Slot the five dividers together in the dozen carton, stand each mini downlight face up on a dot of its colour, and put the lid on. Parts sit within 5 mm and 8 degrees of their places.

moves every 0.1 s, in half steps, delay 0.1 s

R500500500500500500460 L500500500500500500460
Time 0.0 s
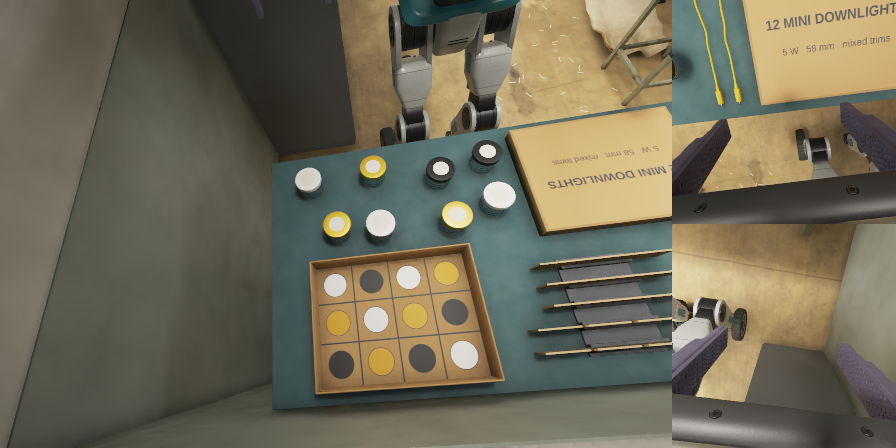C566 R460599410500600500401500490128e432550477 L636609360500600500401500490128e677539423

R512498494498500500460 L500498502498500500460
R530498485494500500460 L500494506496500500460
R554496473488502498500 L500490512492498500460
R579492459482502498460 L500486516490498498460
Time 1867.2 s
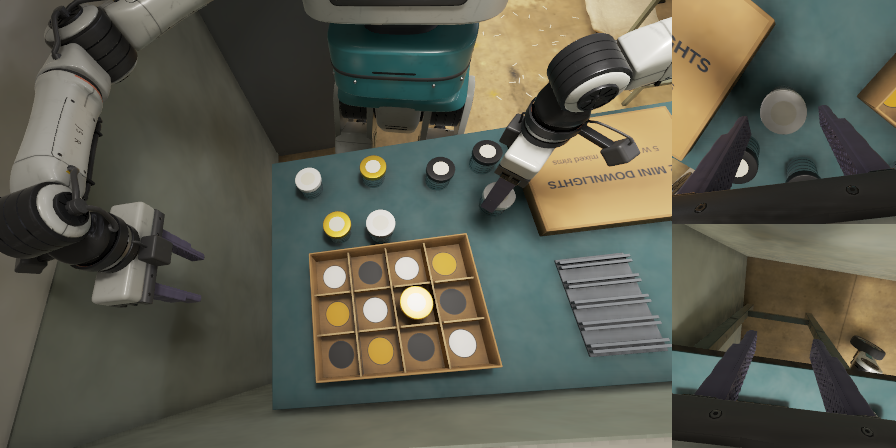C566 R416625279500600500491500600063e398566352 L555638319500600500436500423080e627551328

L524430482
L530414475
L532406471e523484536
L530412475e514482528
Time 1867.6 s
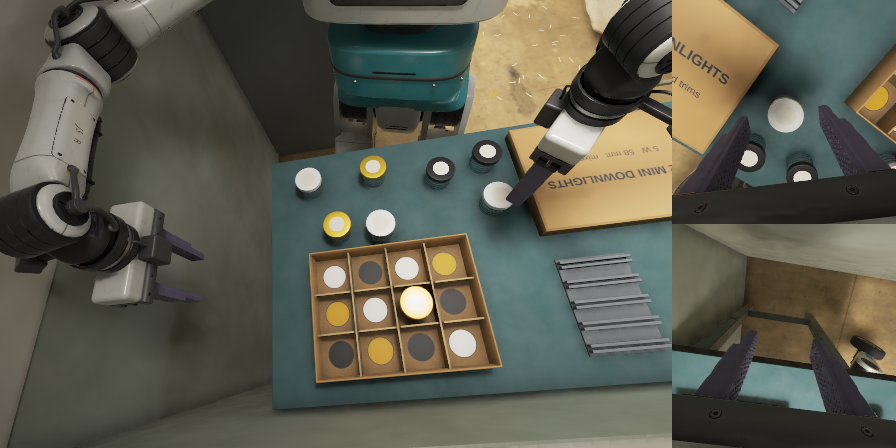C566 R416625279500600500491500600063e398566352 L561622315500600500436500423080e632549335

L526426480
L520446486
L512464490
L506482494
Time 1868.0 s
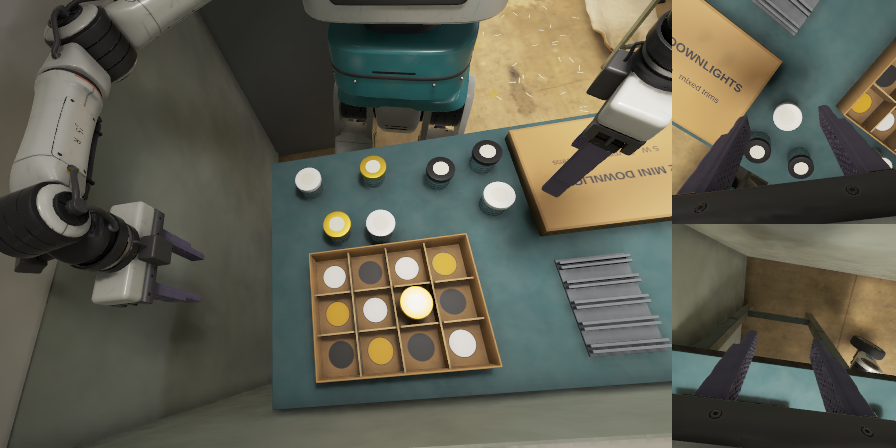C566 R416625279500600500491500600063e398566352 L566607311500600500436500423080e635547340

hold
hold
hold
L492516506
L486534512
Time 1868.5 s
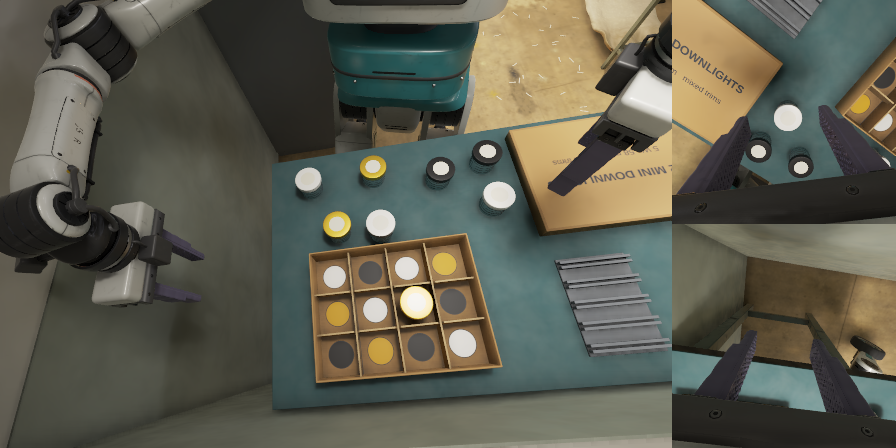C566 R416625279500600500491500600063e398566352 L567606310500600500436500423080e635546340

L478554518
L470570525
L466584529e480502472
L464592529e477502466
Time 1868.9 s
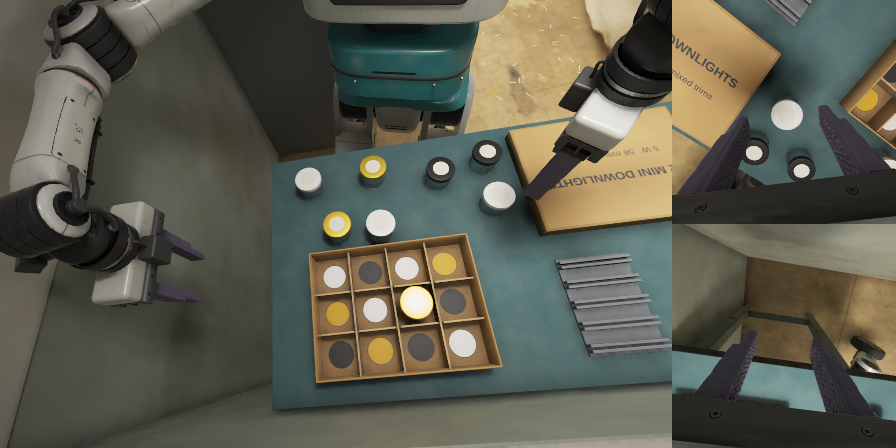C566 R416625279500600500491500600063e398566352 L562617314500600500436500423080e633547337

L470586525e475510464
L480574518e477516468
L488556510e486514478
L494538504
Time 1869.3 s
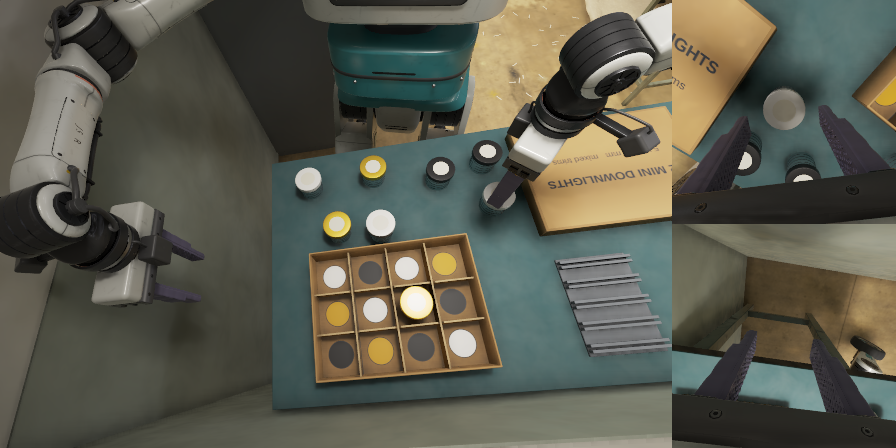C566 R416625279500600500491500600063e398566352 L556636319501600500436501423080e627549329

L498520500
hold
hold
hold
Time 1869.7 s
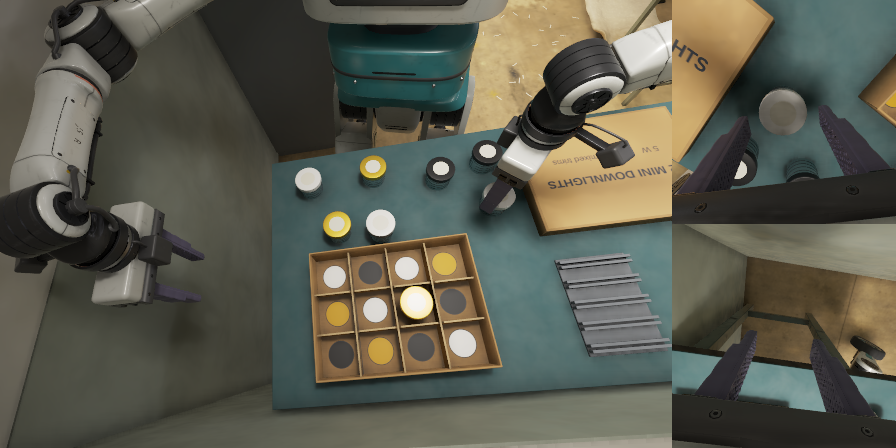C566 R416625279500600500491500600063e398566351 L555641320500600500436500423080e626551327

L504484496
L510466492
L518446486
L526430482
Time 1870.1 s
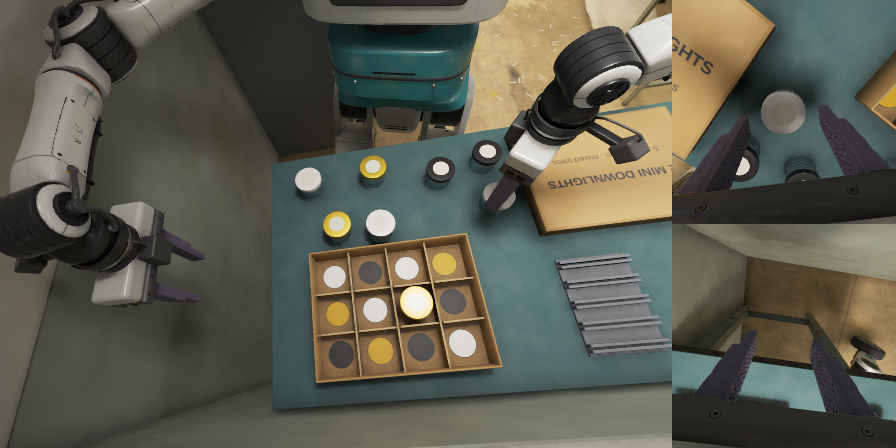C566 R416625279500600500491500600063e398566351 L556636318500600500436500423080e628550329

L530414475
L532406473e521484536
L528412476e514482528
L524426480e508486518
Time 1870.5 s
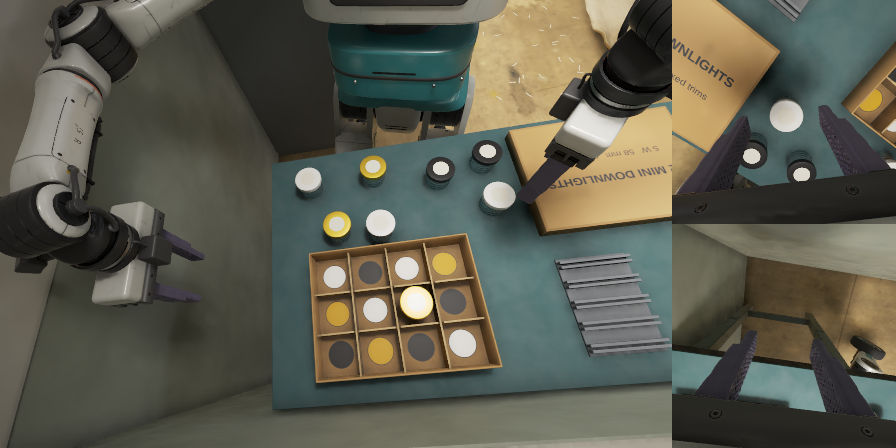C566 R416625279500600500491500600063e398566351 L563617313499600500436499423080e634548337

L520446484
L514464488
L506482494
L502494498
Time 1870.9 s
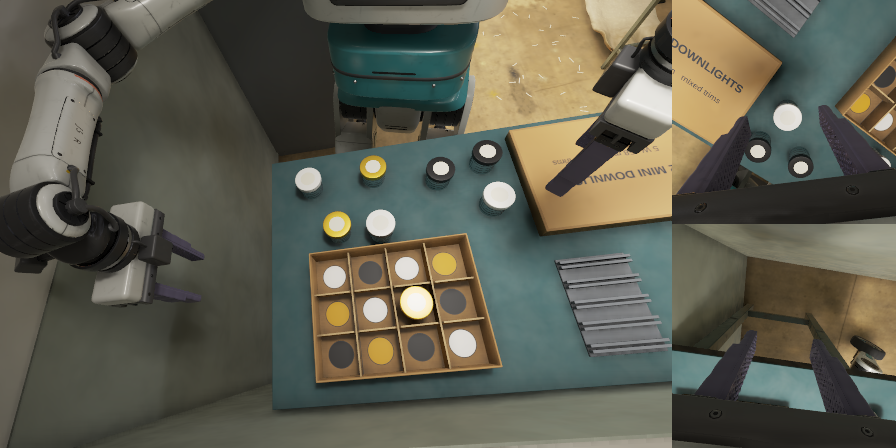C566 R416625279500600500491500600063e398566352 L566606310500600500436500423080e635546340

hold
hold
L492516506
L486534512
L478554518
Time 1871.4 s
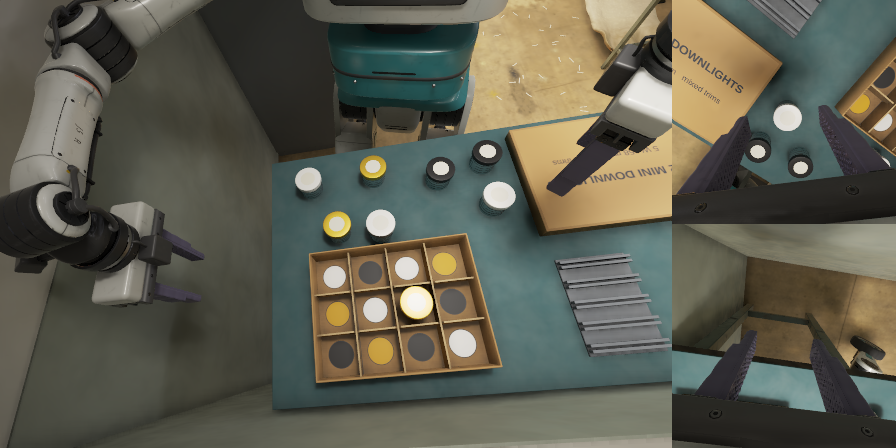C566 R416625279500600500491500600063e398566352 L566607311500600500436500423080e635546340

L470570525
L466584529e482504472
L464592529e475504464
L470586525e475510464
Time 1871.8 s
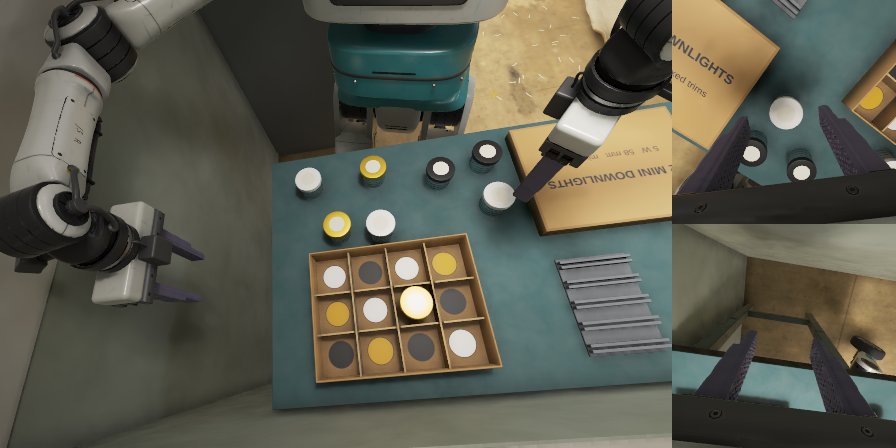C566 R416625279500600500491500600063e398566352 L560622316501600500436500423080e632547335

L478574518e479514468
L488556510e486514478
L494538506
L498520502
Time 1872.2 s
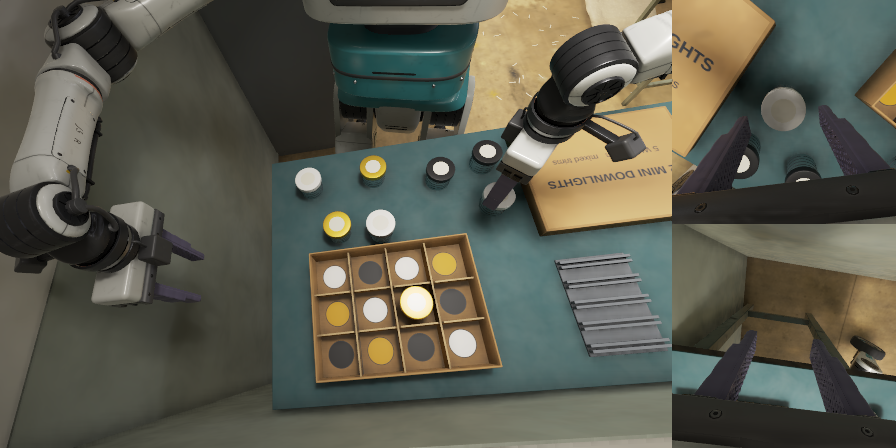C566 R416625279500600500491500600063e398566351 L555638320500600500436500423080e626549328

hold
hold
hold
L506484496
